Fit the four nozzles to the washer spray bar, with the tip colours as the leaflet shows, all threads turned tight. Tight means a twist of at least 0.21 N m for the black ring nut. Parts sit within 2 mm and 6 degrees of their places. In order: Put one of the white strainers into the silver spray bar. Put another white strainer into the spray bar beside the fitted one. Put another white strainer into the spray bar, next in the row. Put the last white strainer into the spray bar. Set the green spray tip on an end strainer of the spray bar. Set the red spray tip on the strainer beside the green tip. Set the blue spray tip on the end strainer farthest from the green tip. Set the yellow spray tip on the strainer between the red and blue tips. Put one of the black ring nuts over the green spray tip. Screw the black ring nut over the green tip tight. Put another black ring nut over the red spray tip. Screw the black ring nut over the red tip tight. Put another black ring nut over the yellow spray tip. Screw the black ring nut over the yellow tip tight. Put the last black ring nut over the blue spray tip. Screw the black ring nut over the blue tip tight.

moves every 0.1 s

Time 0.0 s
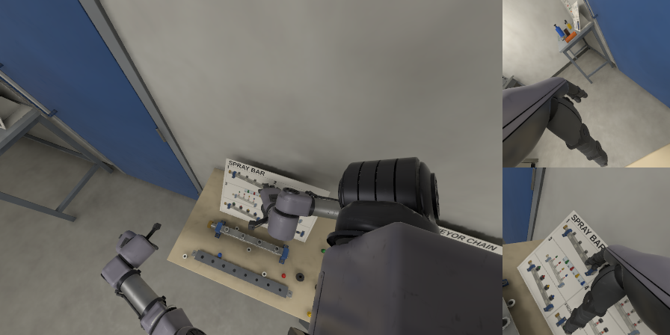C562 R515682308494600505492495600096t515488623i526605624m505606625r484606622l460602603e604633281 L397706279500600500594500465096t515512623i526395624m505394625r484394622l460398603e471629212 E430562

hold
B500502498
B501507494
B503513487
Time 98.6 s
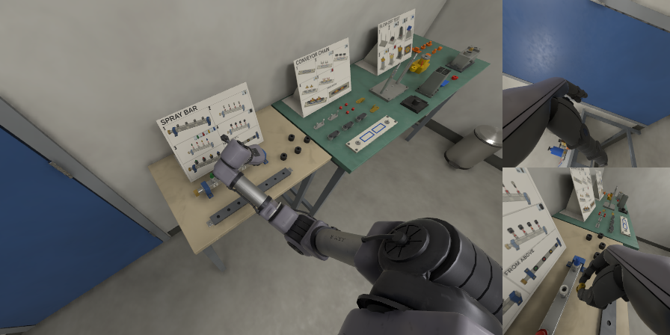C556 R496671373476595522583508556001t514534624i521556625m505545562r488543556l472540550e538647289 L375681206434572481566545439096t515512623i526395624m505394625r484394622l460398603e474648135 E447556

hold
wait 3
R496500504
R491500509
R488500512
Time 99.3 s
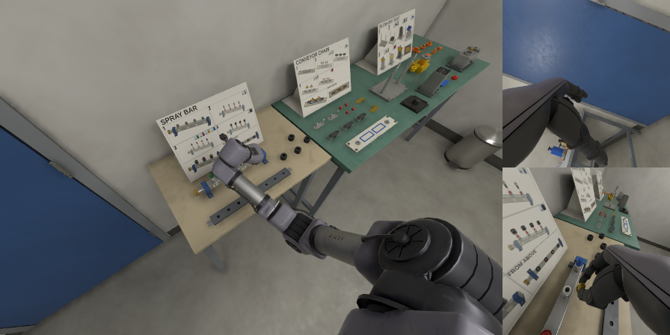C556 R494671374476594522583508556001t514534624i521556625m505545562r488543556l472540550e536646290 L375681206434572481566545439096t515512623i526395624m505394625r484394622l460398603e474648135 E447556

R488501512
R492503508
R495504504
R498505502
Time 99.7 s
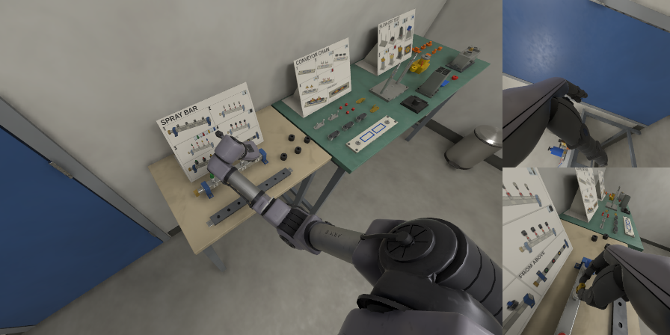C556 R490678377476595522583508555001t514534624i521556625m505545562r488543556l472540550e531649291 L374687206434572482566545439096t515512623i526395624m505394625r484394622l460398603e472654135 E447556

R499505501
R500505500
R500506499
R500505500
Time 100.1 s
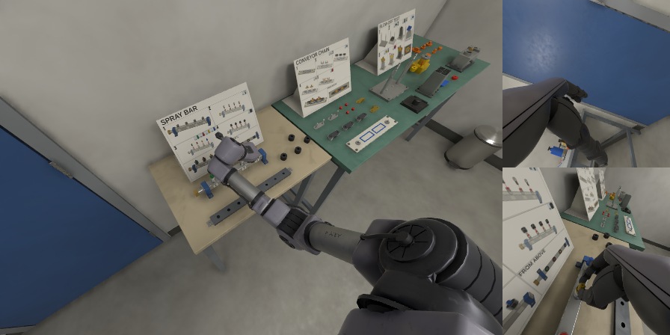C556 R490674378476594522583508556001t514534624i521556625m505545562r488543556l472540550e532644292 L375681206434572481566545439096t515512623i526395624m505394625r484394622l460398603e474648135 E447556

R500503500t504510498
hold
hold
hold
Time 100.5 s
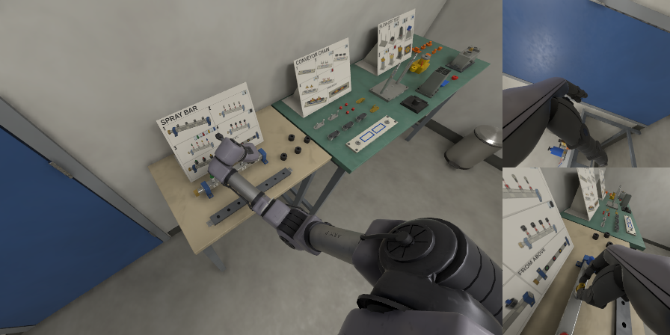C556 R490675378476594522583508556001t516534624i521556625m505545562r488543556l472540550e532644292 L375681206434572481566545439096t515512623i526395624m505394625r484394622l460398603e474648135 E447556

Rt501508498i499492497
Rt500503499i500497499
Rt500499500i500501500
hold
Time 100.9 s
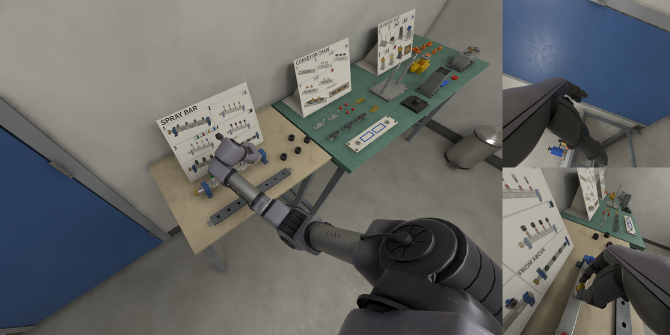C556 R490675378476594522583508556003t515533625i521557625m505545562r488543556l472540550e532644292 L375681206434572481566545439096t515512623i526395624m505394625r484394622l460398603e474648135 E447556

Rt500499500i500501500
Rt500499500
Rt500497500i500503500
Rt500496500i500504500
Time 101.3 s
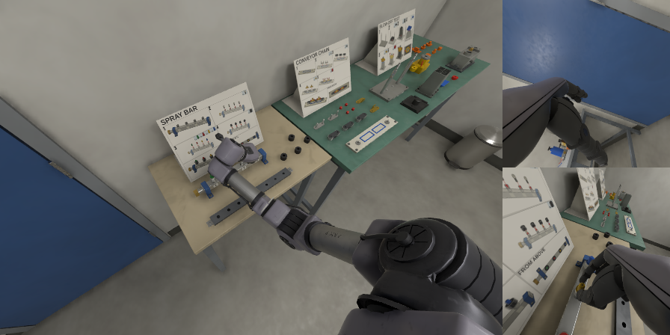C556 R490675378476594522583508556004t515532625i521558625m505545562r488543556l472540550e532644292 L375681206434572481566545439096t515512623i526395624m505394625r484394622l460398603e474648135 E447556

Rt500498500m500500501r500500501l500500501
Ri500503500m500499505r500499505l500499504
Rm500500507r500497506
Rm500500506r500497507l500499504
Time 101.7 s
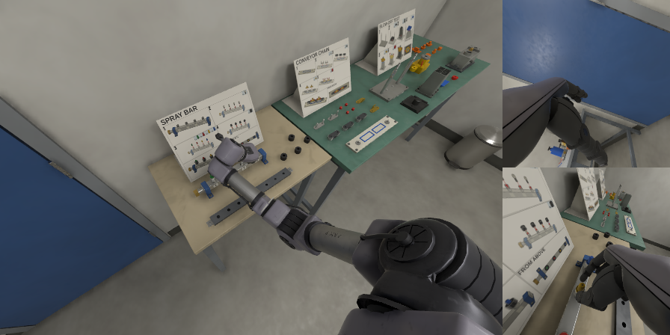C556 R490675378476594522583508556009t515529625i522562625m505544567r488541560l473539554e532644292 L375681206434572481566545439096t515512623i526395624m505394625r484394622l460398603e474648135 E447556

Rm500500506r500499505l500499505
Rm500499505r500500504
Rm500499504l500499503
R500499500t500499500i500502500l500499502
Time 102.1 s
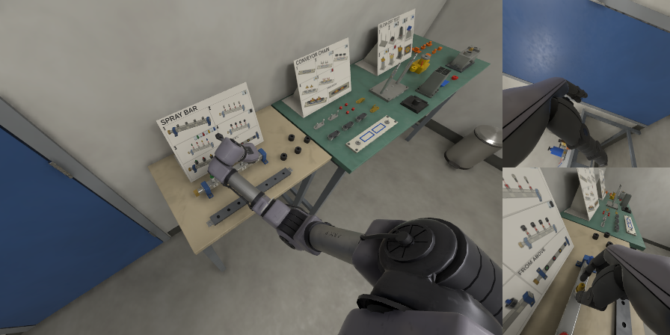C556 R490675378476594522583508556009t515529625i522563625m505543573r489540565l473538558e532644292 L375681206434572481566545439096t515512623i526395624m505394625r484394622l460398603e474648135 E447556

R501494500t500495500i501506500
R502488502500499500500t500492500i501509500
R510480508500495499500t500489500i501510500
R520475515499491497500i501507500
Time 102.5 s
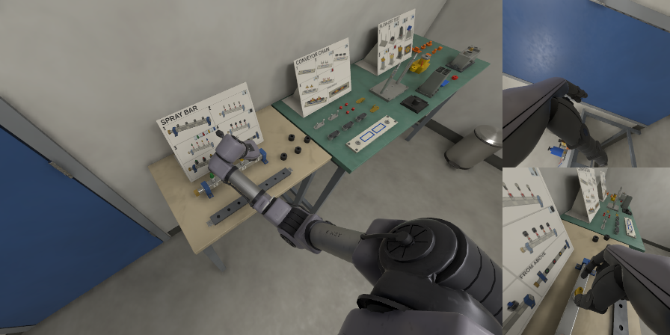C556 R491670380476595522581508558020t515522625i523571625m505543574r489540566l473537560e534643293 L375681206434572481566545439096t515512623i526395624m505394625r484394622l460398603e474648135 E447556

R532479524498487495500
R539488530498483494500i500502500
R543495532498481493500
R543498531498482493500
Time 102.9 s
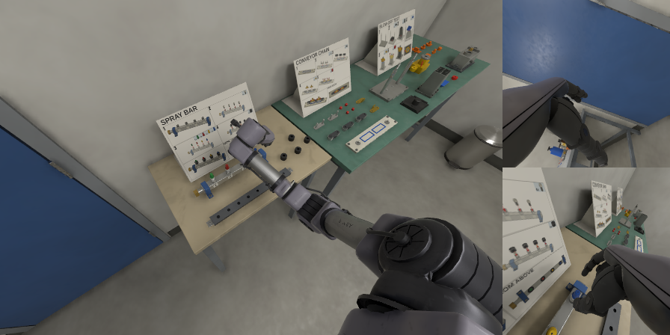C556 R505664389479597515568504573027t515517625i523575625m505543574r489540566l473537560e550641304 L375681206434573482566545439096t515512623i526395624m505394625r484394622l460398603e474648135 E447556

R543499532499482494500
R542499532499482494500
R542501531499482494500
R542504531498481494500
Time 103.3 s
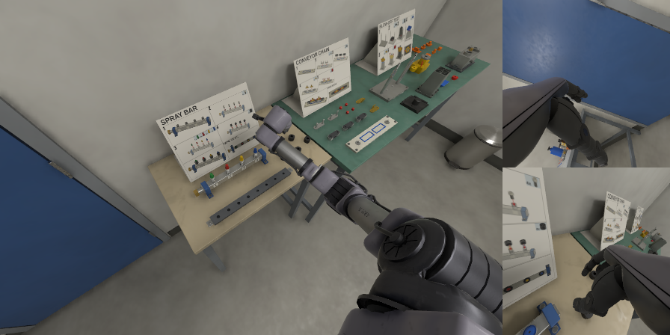C556 R525664404487599507543500590027t515517625i523576625m505543574r489540566l473537560e570633313 L375681206434573482566545439096t515512623i526395624m505394625r484394622l460398603e474648135 E447556

R540511531498481494500
R537519529499482494500
R531530523499483494500
R526536519499483494500
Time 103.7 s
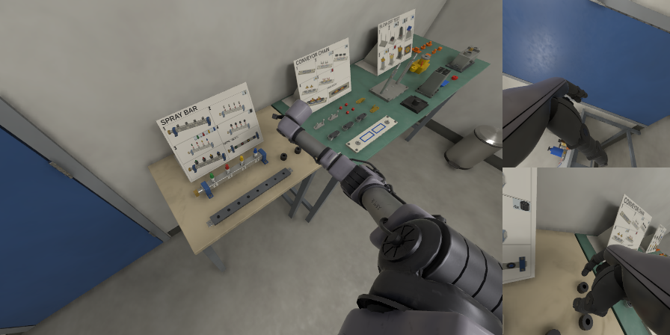C556 R541678415495600501517500599027t515517625i523576625m505543574r489540566l473537560e577631317 L374687206434573482566545439096t515512623i526395624m505394625r484394622l460398603e472654134 E447556

R518535513500487495500
R512531509500491497500
R507522505
R503513503
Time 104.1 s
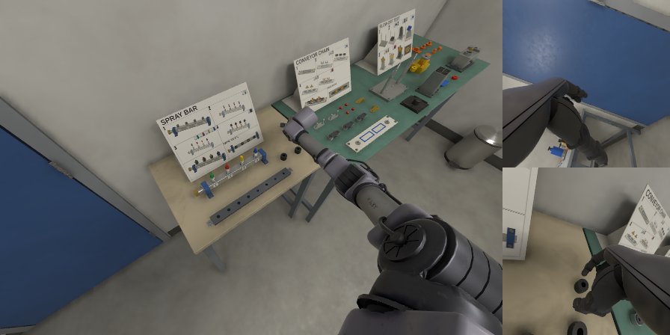C556 R548684421499600499502501600027t515517625i523576625m505543574r489540566l473537560e573626319 L375681206434572481566545439096t515512623i526395624m505394625r484394622l460398603e474648135 E447556

R501506501
R501503500
hold
R500501500
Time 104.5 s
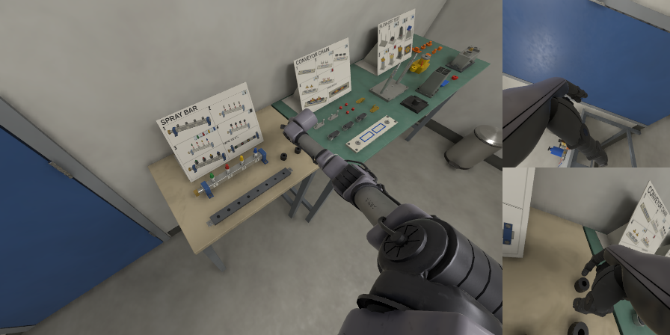C556 R548686421500600500503500600027t515517625i523576625m505543574r489540566l473537560e573626319 L375681206434572481566545439096t515512623i526395624m505394625r484394622l460398603e474648135 E447556

hold
hold
hold
R501502503
R503505506
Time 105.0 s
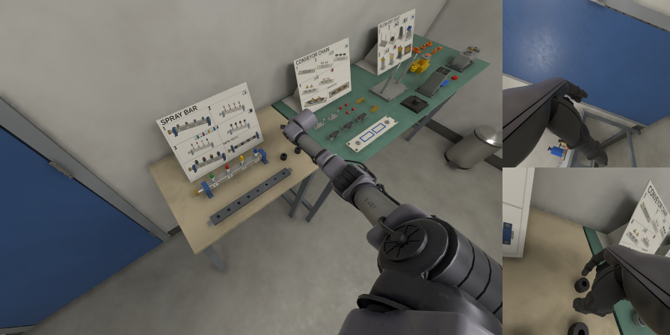C556 R549687422500600500503500600027t515517625i523576625m505543574r489540566l473537560e572626319 L375681206434572481566545439096t515512623i526395624m505394625r484394622l460398603e474648135 E447556

R506510510
R508515511
R507516510
R505515507
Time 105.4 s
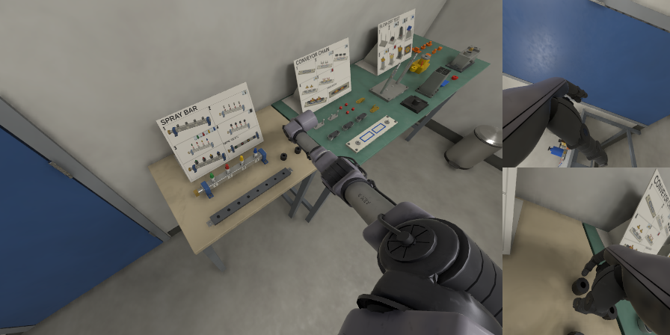C556 R551692426499600500503500600027t515517625i523576625m505543574r489540566l473537560e563623323 L375681206434572481566545439096t515512623i526395624m505394625r484394622l460398603e474648135 E447556

R502511504
R501507502
R501503501
R501501500500500499500
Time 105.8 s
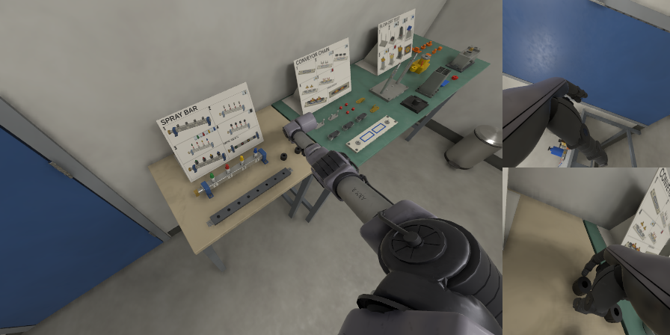C556 R552695427499600500503500600027t515517625i523576625m505543574r489540566l473537560e557620326 L375681206434572481566545439096t515512623i526395624m505394625r484394622l460398603e474648135 E447556

hold
hold
Rt500503500i500499500
Rt500506500i500496500
hold
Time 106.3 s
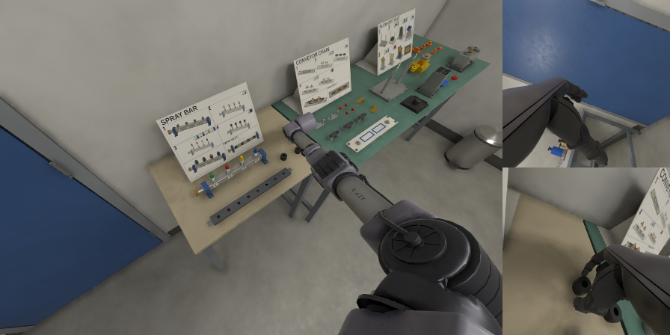C556 R552695427500600500503500600024t515520625i523574625m505543574r489540566l473537560e556620326 L375681206434572481566545439096t515512623i526395624m505394625r484394622l460398603e474648135 E447556

Rt500505500i500496500
Rt500505500i500496500
Ri500496500
Rt500505500i500496500
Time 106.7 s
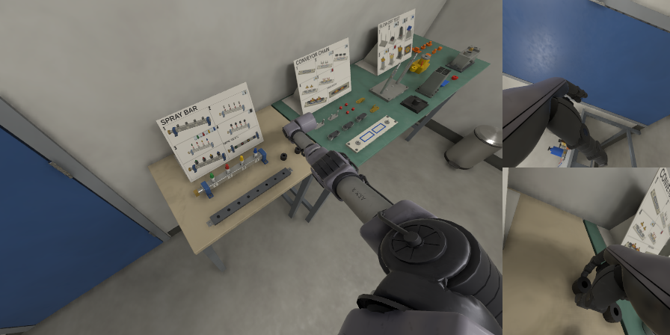C556 R552695427500600500503500600016t515526625i522569625m505543574r489540566l473537560e556620326 L375681206434572481566545439096t515512623i526395624m505394625r484394622l460398603e474648135 E447556

Rt500505500i500496500
Rt500503499i500498499
Rt501507498i500493498m500500498r500500498l500501498
R500499500t501510497i499490497m500500497r500500497l500500497
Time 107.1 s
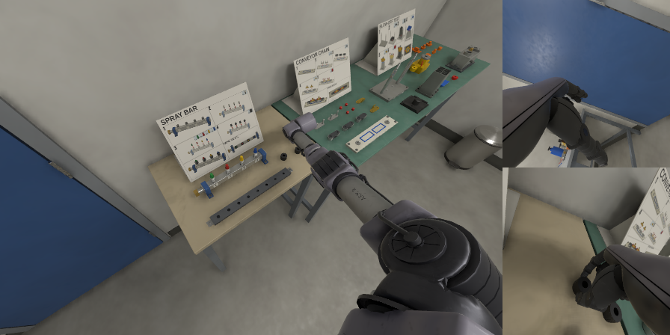C556 R552695427500600500503500600014t515527625i522569625m505543574r489540566l473537560e556620326 L375681206434572481566545439096t515512623i526395624m505394625r484394622l460398603e474648135 E447556

R500494500m500500497
R500485500500499500500t501510498i499490498m500500497r500500497l500500498
R498472499500492500500i499489498m500500497r500500497l500500498
R495459497500484500500t502511497i499489497m500500497l500500498
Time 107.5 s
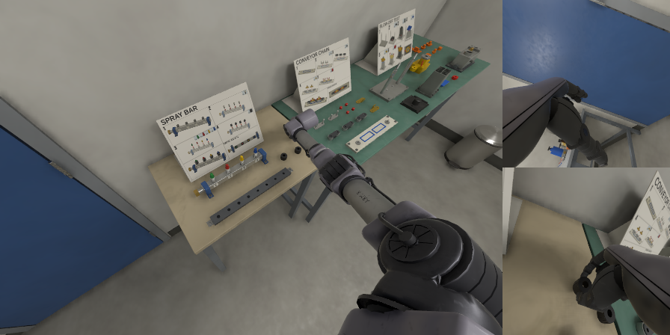C556 R552689427500600500498500600012t514528624i522568625m505543569r489540561l473538556e565622324 L375681206434573481566545439096t515512623i526395624m505394625r484394622l460398603e474648135 E447556

R492451495500477500500t503513496i499487496m500500497r500500497l500500498
R487448492500472501500t503514496i499487496m500500497l500500498
R476456485499471501500m500500497r500501497l500501498
R466466478499471501500m500500497l500501498
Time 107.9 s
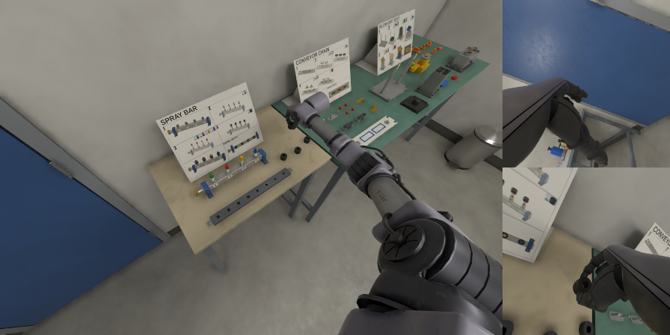C556 R546669423501600501462500593012t514528624i522567625m505543566r489540558l473538554e583617324 L375681206434573482566545439096t515512623i526395624m505394625r484394622l460398603e474648135 E447556

R458480473499470501500
R455490471499470500500m500501498r500501499l500501498
R452497471499471500500
R452500471499471501500
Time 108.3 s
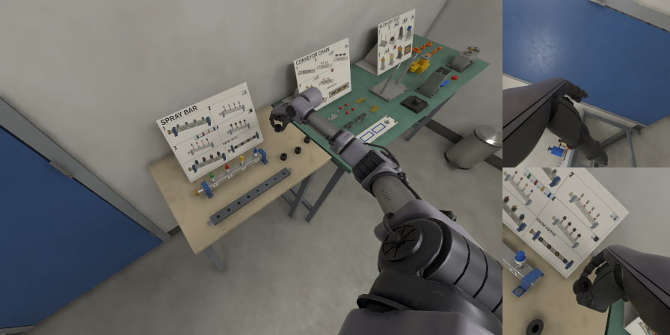C556 R527663411501600501427500568012t514528624i522567625m505544563r488542557l472539551e584616323 L375681206434572481566545439096t515512623i526395624m505394625r484394622l460398603e474648135 E447556

R452501471499471501500r500502499l500501499
R453501471499471501500
R452500471499471501500
R452500470500471500500
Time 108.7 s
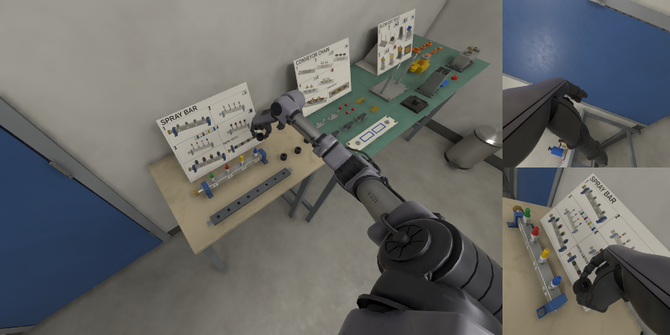C556 R509664400500600500407500536012t514528624i522567625m505544563r488543556l472540550e571621323 L375681206434572481566545439096t515512623i526395624m505394625r484394622l460398603e474648136 E447556

R453501471500471500500
R453501471499472500500
R452500471499472500500
R453501471499472500500
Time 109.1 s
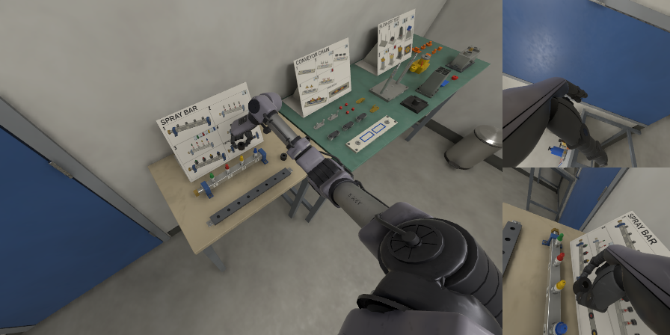C556 R486664385500600501401500489012t514528624i522567625m505544563r488543556l472540550e551624322 L375681206434572481566545439096t515512623i526395624m505394625r484394622l460398603e474648136 E447556

R454501471500472500500
R454501471500472500500
R453501471500472500500
R454502473500473499500
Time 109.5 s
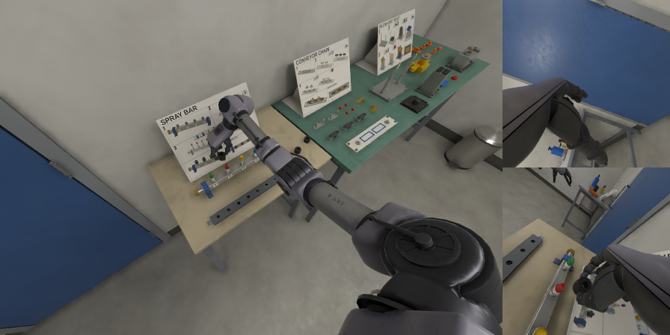C556 R469665374500600500412500453012t514528624i522567625m505544563r488543556l472540550e527619320 L375681206434572481566545439096t515512623i526395624m505394625r484394622l460398603e474648136 E447556

R463502477500482499500
R470502480500490500500
R481503487500496500500
R489502493t504513497i499487496
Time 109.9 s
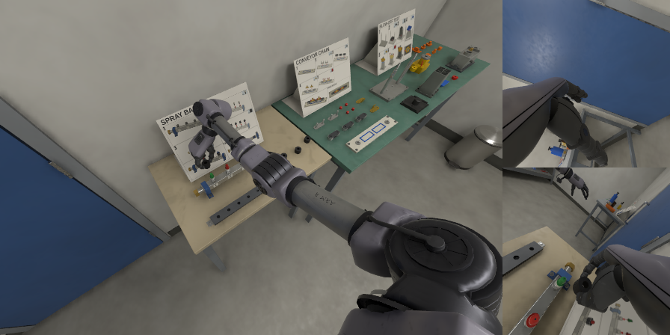C556 R453666364500600500425500434012t514528624i522567625m505544563r488543556l472540550e513612317 L375681206434572481566545439096t515512623i526395624m505394625r484394622l460398603e474648136 E447556

R495500498
R497501499
R499501499
hold
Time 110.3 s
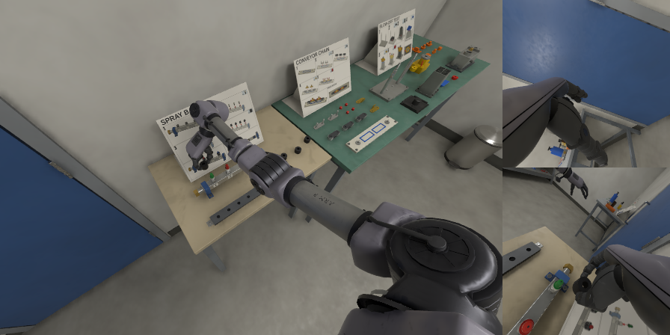C556 R452666364500600500425500434013t516528624i522567625m505544563r488543556l472540550e512611316 L375681206434572481566545439096t515512623i526395624m505394625r484394622l460398603e474648135 E447556

hold
hold
hold
R505500495
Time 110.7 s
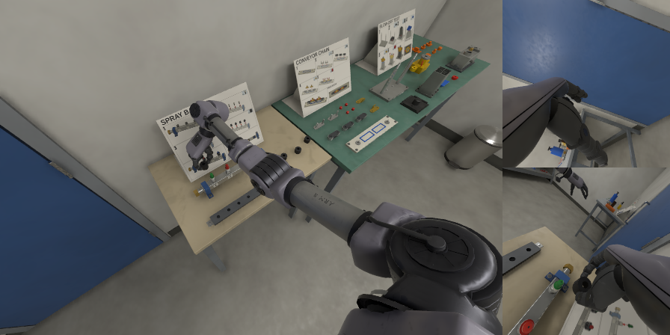C556 R452666363500600500425500434013t516528624i522567625m505544563r488543556l472540550e512612316 L375681206434572481566545439096t515512623i526395624m505394625r484394622l460398603e474648135 E447556

R510500490
R515502486
R514503487
R510504491
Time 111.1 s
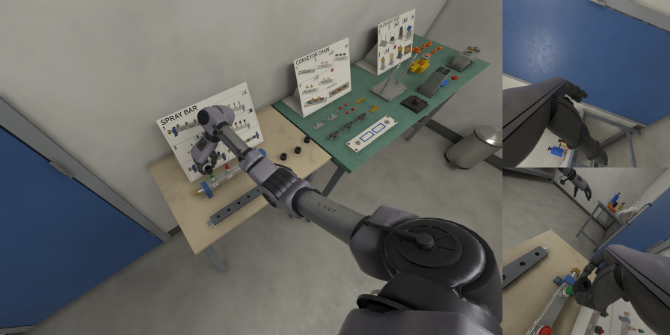C556 R457667358500600501425500434013t516528624i522567625m505544563r488543556l472540550e520623313 L375681206434573481566545439096t515512623i526395624m505394625r484394622l460398603e474648135 E447556

R506505495
R503507498
R501509499
R500510500
